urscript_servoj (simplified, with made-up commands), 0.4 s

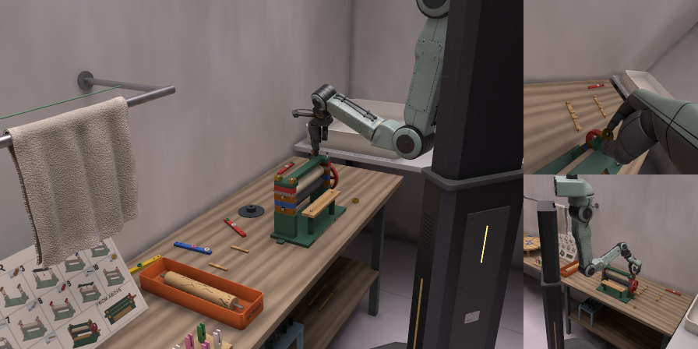R joints -27 2 108 -26 -83 44, 543 153 236, 0 0 -100, 94 -33 0, 8, tips 18 37 148, 21 76 150, 8 52 86, -13 48 75. Torso joints 829. Base. Camera -1041 852 866, 88 -27 -39, -31 -95 -3
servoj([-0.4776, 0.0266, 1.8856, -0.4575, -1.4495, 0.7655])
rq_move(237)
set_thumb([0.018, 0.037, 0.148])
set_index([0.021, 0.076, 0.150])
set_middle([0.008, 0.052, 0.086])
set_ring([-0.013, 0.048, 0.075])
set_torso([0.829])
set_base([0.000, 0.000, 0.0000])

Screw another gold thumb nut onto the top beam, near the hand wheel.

servoj([-0.5735, 0.1746, 1.7016, -0.6600, -1.7735, 1.3356])
rq_move(255)
set_thumb([0.024, 0.066, 0.138])
set_index([0.025, 0.048, 0.138])
set_middle([0.008, 0.052, 0.079])
set_ring([-0.013, 0.049, 0.071])
set_base([0.000, 0.000, 0.0002])
